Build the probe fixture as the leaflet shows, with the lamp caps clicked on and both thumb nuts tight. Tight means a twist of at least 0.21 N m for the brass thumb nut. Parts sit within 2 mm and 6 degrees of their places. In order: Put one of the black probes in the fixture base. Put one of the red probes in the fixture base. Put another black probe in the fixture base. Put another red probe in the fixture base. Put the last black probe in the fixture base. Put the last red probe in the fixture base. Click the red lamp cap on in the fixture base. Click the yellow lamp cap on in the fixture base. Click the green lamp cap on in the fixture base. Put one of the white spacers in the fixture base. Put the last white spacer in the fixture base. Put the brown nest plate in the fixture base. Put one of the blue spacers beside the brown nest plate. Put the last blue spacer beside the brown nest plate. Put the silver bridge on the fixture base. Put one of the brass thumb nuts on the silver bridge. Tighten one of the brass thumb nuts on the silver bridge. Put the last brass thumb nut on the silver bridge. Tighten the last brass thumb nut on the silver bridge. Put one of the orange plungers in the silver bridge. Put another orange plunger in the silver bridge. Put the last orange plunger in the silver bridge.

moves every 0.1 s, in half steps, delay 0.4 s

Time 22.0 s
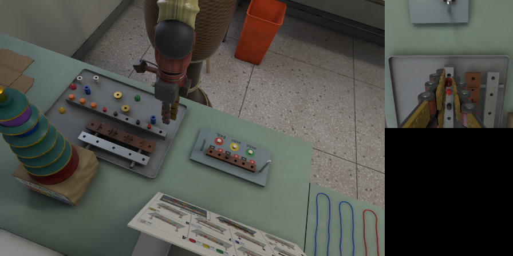C557 R505651353500600500471500404010e511499418

R594500468499488498500
R585518473499490498500
R572536478499490498500
R546556485499492498500
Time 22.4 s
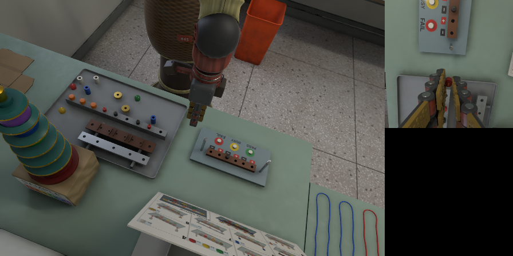C557 R525642346499600501481500402010e522497418

R525572491499494498500
R507582501
R499578503
R497560504
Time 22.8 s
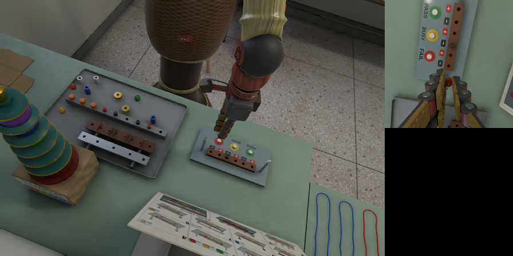C557 R546648338499600501490501401010e533506411

R497540504497500499500
R497518504
hold
hold
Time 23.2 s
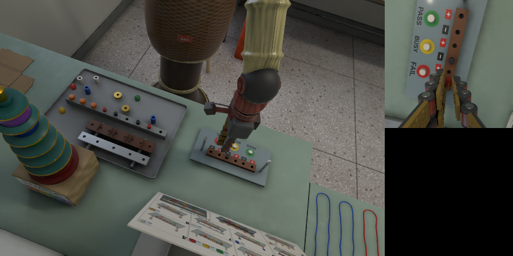C557 R548663337499600501492501400010e535515406

hold
hold
hold
R496500502
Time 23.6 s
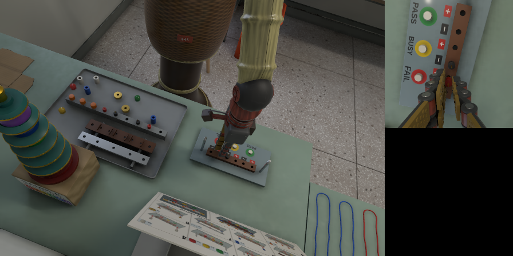C557 R548669338500600500492500400010e535519404

R496504502
R496506502
R499504503
R499502503
R499502503
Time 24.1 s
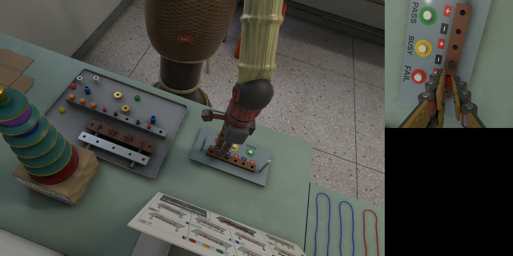C557 R548669338500600500492500400010e535519404

hold
R498500501
R498502501
R499502503
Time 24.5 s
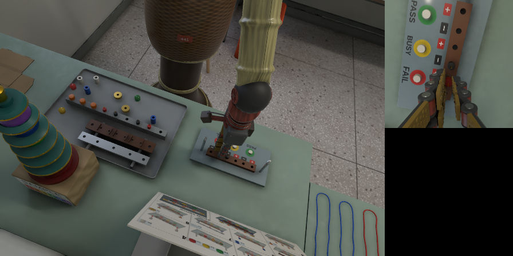C557 R547671337500600500492500400010e535520403

R499500503
R498500501
R498504501
R499506503
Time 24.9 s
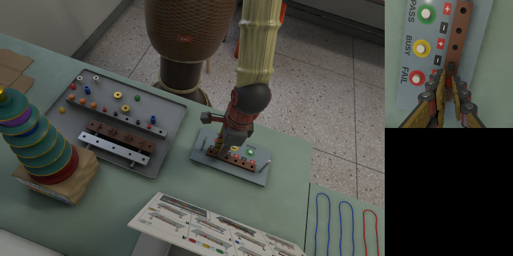C557 R547672337500600501492501400010e535521403

R499504503
R499496503
hold
hold
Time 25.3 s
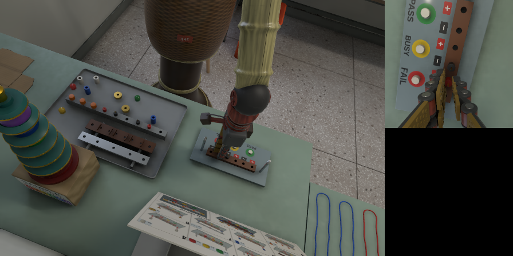C557 R547673337500600500492500400010e535522402

hold
hold
hold
R498496501500500500518
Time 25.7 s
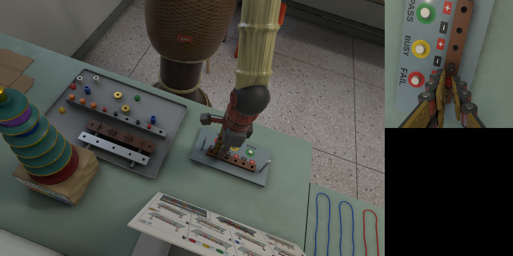C557 R547674338500600500492500400010e535522402

hold
hold
hold
hold
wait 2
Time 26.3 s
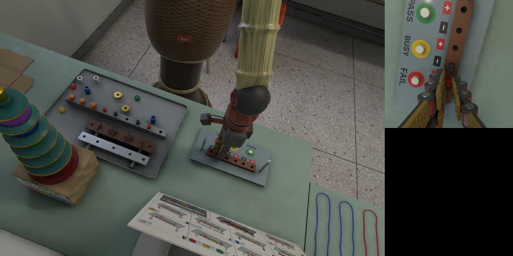C557 R547674337499600501492500400013e535522402

hold
R499494503
hold
R499492503
R499476503
R498456501
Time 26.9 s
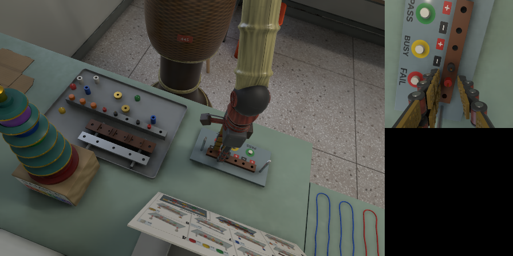C557 R547674337499600500492500400028e535522402

R498430501
R496416505
R487410505500502500500
R474420511502504499500
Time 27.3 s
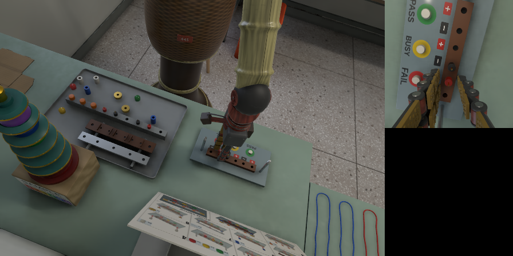C557 R548672338499600501492500400028e535521403

R450436517502506499500
R425452526500508500500
R410470532500508500500
R403482535502510499500
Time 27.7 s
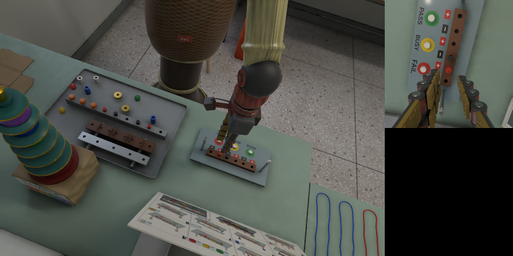C557 R547656338500600500491500400028e534509409

R400494537503510501500
R399500535501510502500
R402506536501510502500
R402510536501512502500
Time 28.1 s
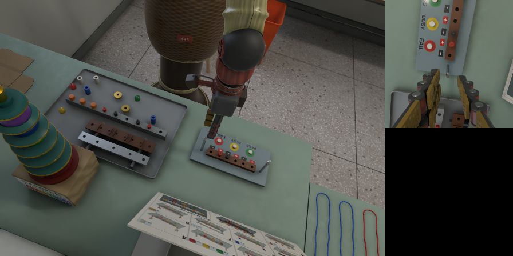C557 R532645343500600499486499401028e525499416

R402516536501510502500
R403522535500510500500
R407534533498510501500
R415544531499510503500
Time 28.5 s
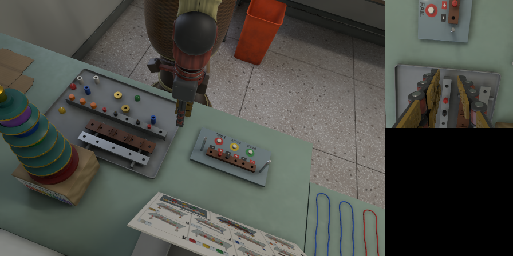C557 R508646352501600500477500403028e511496420

R436554525501508502500
R459560517501506502500
R481554510
R493538504
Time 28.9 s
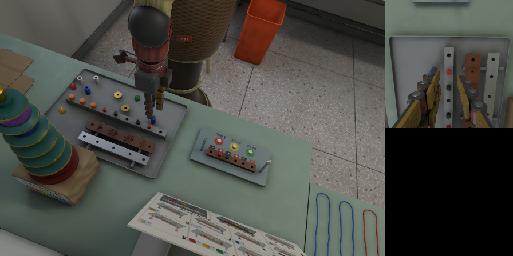C557 R490651358501600500471500404028e502498420

R501516502
hold
R501496502
hold
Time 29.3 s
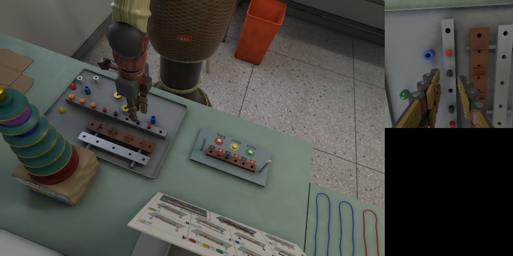C557 R480664362501600501466501406028e495506416

hold
R504504498
R505512497500502500500
R504520500
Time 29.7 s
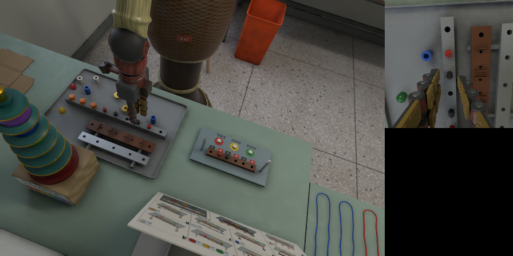C557 R480666362500600501466501406028e495508415

R501524502
R499520503
R499510503
R500504504
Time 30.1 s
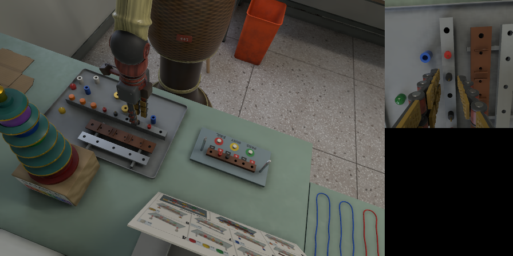C557 R480668361500600501466501406028e495510414

hold
hold
R500496500
R500496500498500501472
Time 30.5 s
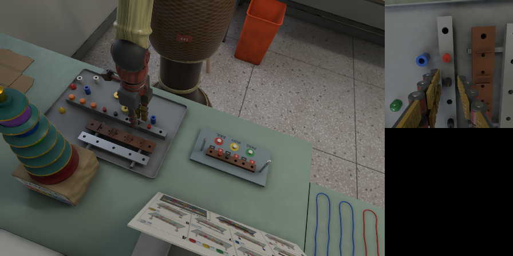C557 R480672361500600501465501406028e494512412

hold
R501496502500500500500
hold
hold
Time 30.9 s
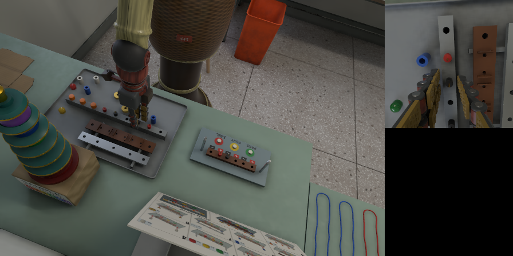C557 R480673362500600501465501406028e494513412

hold
hold
hold
hold
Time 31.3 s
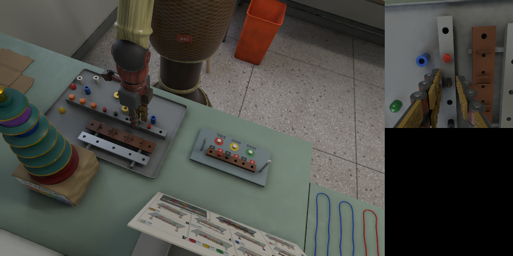C557 R480673361500600500465500406021e495513412

hold
R499478503
R501456502
R506432499
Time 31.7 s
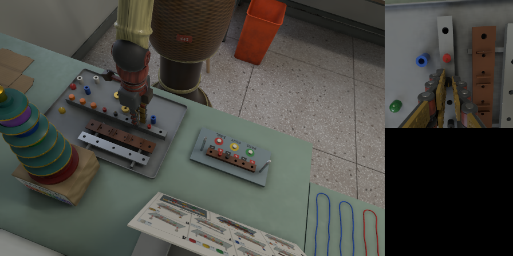C557 R480673361500600500465500406010e494513412

R517418498
R533412489
R552418484502498499500
R573432475
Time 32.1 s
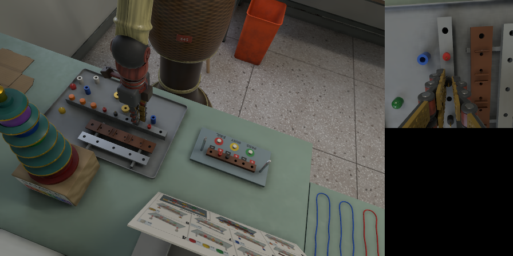C557 R480669361500600500465500406010e495509414

R587448472
R594462468
R597474469
R597482469499498498500
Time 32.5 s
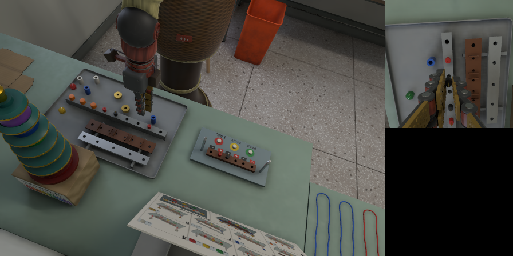C557 R489649358500600500466500406010e504496422

R597488469
R597498469
R596506467
R587522472499498498500
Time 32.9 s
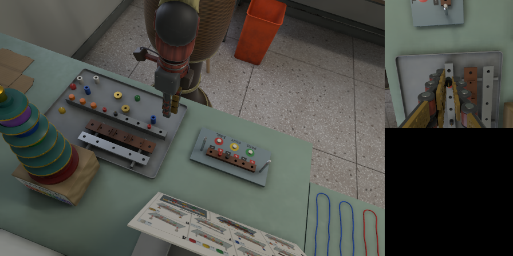C557 R507643352499600501466500406010e512495421

R575536474
R549556485
R526570493
R507580501
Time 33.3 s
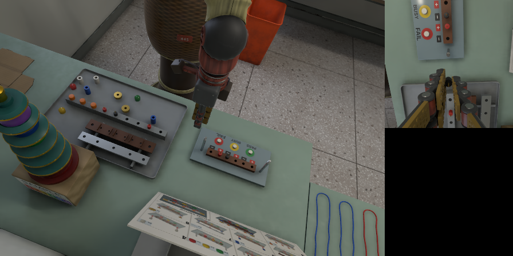C557 R531643343499600501467500406010e526500416

R499578503
R496560502
R497540504
R497516504
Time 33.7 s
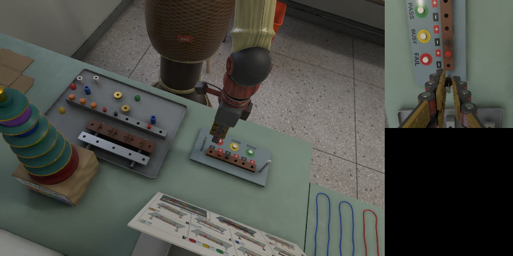C557 R541657340500600501468501405010e531511409

R497504504
R496496502
hold
hold
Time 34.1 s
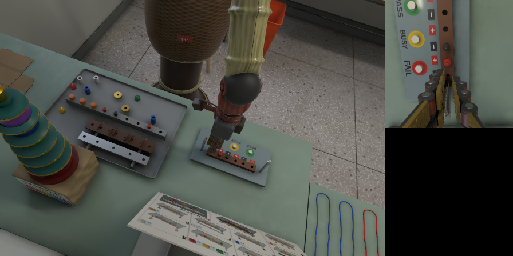C557 R541668340500600500468500405010e531517405

hold
hold
R496494502
hold
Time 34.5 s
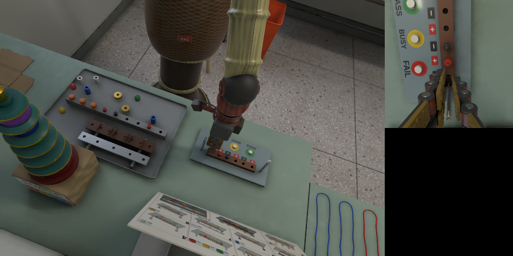C557 R540669340500600500468500405010e531517405

R497496504
hold
hold
R498498501
R499504503
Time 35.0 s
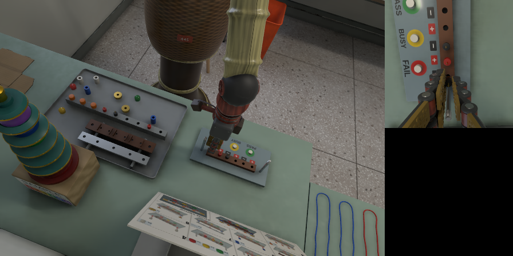C557 R540669340500600500468500405010e531517405

R497506504
R497506504
R498502501
R499502503
R499500503
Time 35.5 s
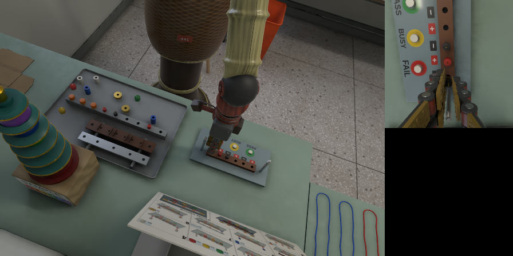C557 R540670340500600500468500405010e531518405

R497500504
R498500501
R498502501
R499502503
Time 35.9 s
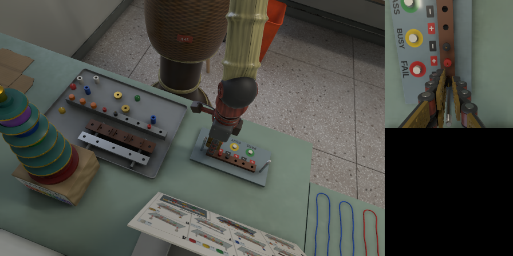C557 R540671340500600500468500405010e531519404

R497502504
R497502504
R498504501
R498504501
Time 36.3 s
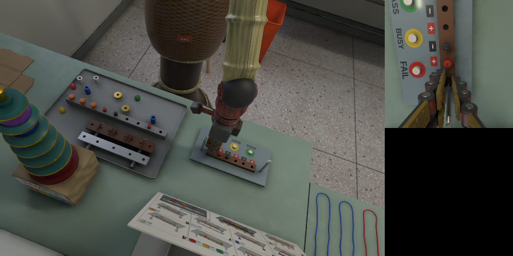C557 R540672340500600500468500405010e531520404

hold
R499496503
hold
hold
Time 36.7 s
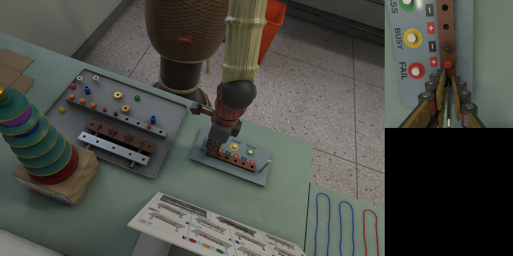C557 R540674340500600500468500405010e531521403

hold
hold
hold
R496496502500500500518
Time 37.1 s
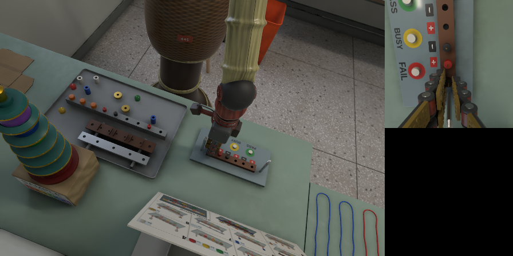C557 R540674340500600500468500405010e531521403

hold
hold
hold
hold
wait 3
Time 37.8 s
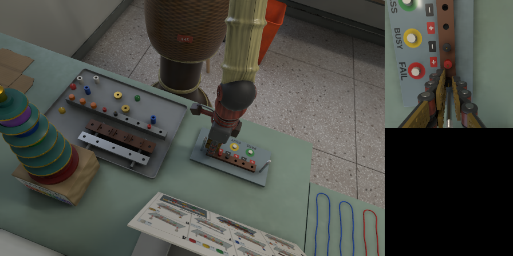C557 R540674340500600500468500405014e531520403

hold
R499496503
R499494503
hold
R498486501
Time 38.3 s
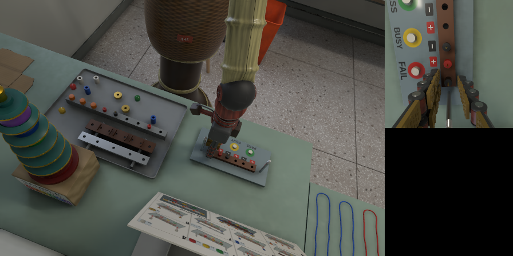C557 R540674340500600500468500405028e531521403

R498468501
R498442501
R497418504
R493406504
R481410508
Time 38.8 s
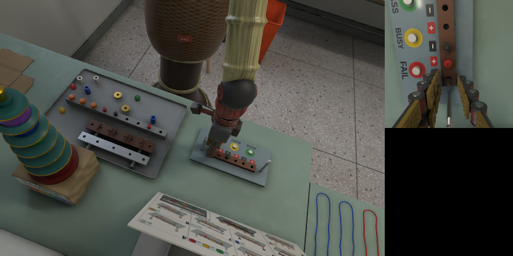C557 R540672340500600500468500405028e531520404

R460426514
R435450523
R414474530
R401492534502502499500
